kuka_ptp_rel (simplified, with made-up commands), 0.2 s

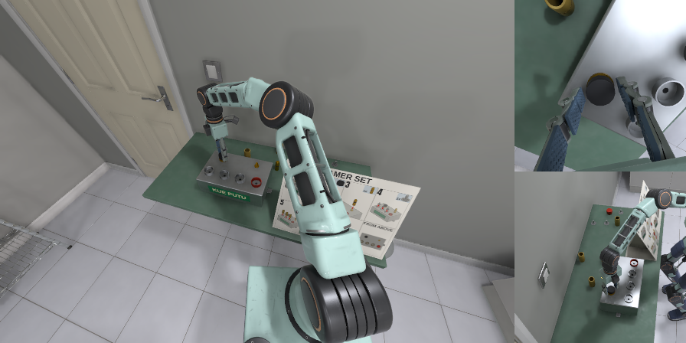R joints -12 59 39 61 -36 71 -73, 583 327 139, 0 0 -100, -85 -52 0, 52. Torso joints 372. Camera -3 138 704, 65 3 -76, 4 -100 0

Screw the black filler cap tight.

PTP_REL {A1 0.01, A2 -0.10, A3 -0.04, A4 0.18, A5 0.02, A6 -0.09, A7 0.11}
GRIP(30.0)
